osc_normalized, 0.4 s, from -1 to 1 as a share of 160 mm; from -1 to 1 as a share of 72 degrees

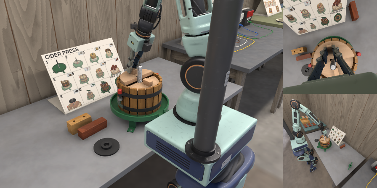R 459 -117 230, 38 0 -93, 0 -100 1, 19. Base. Camera -304 575 671, 62 -61 -49, -70 -71 1

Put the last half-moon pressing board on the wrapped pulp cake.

[-0.001, 0.004, -0.137, 0.000, 0.000, 0.000, 1.00, 0.000, 0.000, 0.000]
